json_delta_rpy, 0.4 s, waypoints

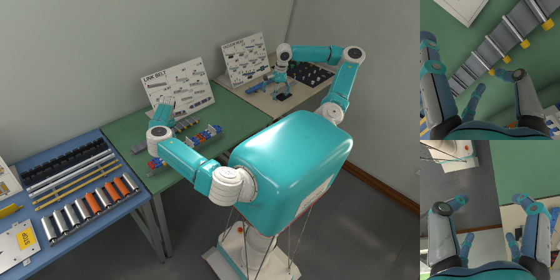R 374 -362 249, -1 -2 -100, 58 -81 1, 96, tips 0 -55 123, 55 0 123, 0 54 123, -55 0 123. L 631 165 64, 20 1 -98, 5 -100 0, 28, tips 0 20 123, 96 0 109, 0 -21 123, -96 0 108. Base. Camera -261 594 951, 55 -45 -70, -62 -79 2

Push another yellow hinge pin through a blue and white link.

{"right": {"position": {"x": -0.1, "y": 0.8, "z": 0.8}, "grip": 0.77, "thumb": {"thumb_x": 0.0, "thumb_y": -0.7, "thumb_z": 0.0}, "index": {"index_x": 0.3, "index_y": 0.0, "index_z": 0.1}, "middle": {"middle_x": 0.0, "middle_y": -0.1, "middle_z": -0.2}}, "left": {"position": {"x": 1.6, "y": -1.2, "z": -16.0}, "rotation": {"roll": 0.1, "pitch": -0.7, "yaw": 0.0}, "index": {"index_x": 0.3, "index_y": 0.0, "index_z": 0.0}, "middle": {"middle_x": 0.0, "middle_y": 0.3, "middle_z": -0.1}, "ring": {"ring_x": -1.1, "ring_y": 0.0, "ring_z": -0.6}}, "base": {"forward": -0.2, "left": 0.0, "turn_left": 0.0}}
